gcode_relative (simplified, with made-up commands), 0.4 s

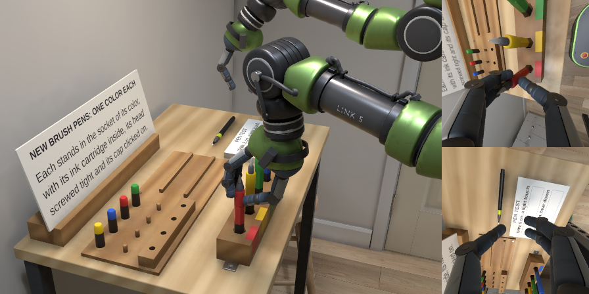R 525 -332 139, 0 1 -100, -97 -25 0, 30, tips 0 -24 145, 12 23 147, -12 23 146. L 391 91 116, 48 -11 -87, -85 17 -49, 9, tips 0 13 145, 12 -12 146, -12 -15 147. Base. Camera 194 777 585, 29 -83 -47, -94 -33 1

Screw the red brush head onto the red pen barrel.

T1 G91 G1 X0.0 Y0.0 Z0.0 A0.0 B0.0 C0.0 S30.3
T2 G91 G1 X2.8 Y2.6 Z0.1 A0.5 B0.3 C-47.2 S0.0
T2 M100 (thumb) 0.0 -1.8 -1.2
T2 M100 (index) 0.0 0.6 -1.1
T2 M100 (middle) 0.0 1.2 -1.1
